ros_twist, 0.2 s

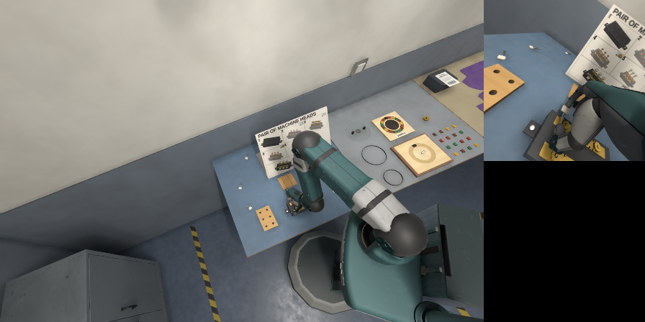R 345 -199 33, 12 13 -98, 61 -79 -3, 24, tips 16 20 107, 17 74 108, 6 45 63. Base. Camera 337 203 1205, 25 -43 -87, -95 -29 -13

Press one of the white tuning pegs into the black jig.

twist: {linear: {x: 0.002, y: 0.000, z: -0.002}, angular: {x: 0.00, y: 0.00, z: 0.00}}
gripper: {position: 0.029}
thumb: {thumb_x: -0.008, thumb_y: -0.032, thumb_z: 0.004}
index: {index_x: -0.005, index_y: 0.030, index_z: 0.008}
middle: {middle_x: 0.000, middle_y: 0.000, middle_z: 0.000}
cmd_vel: {linear: {x: 0.000, y: 0.000}, angular: {z: 0.00}}
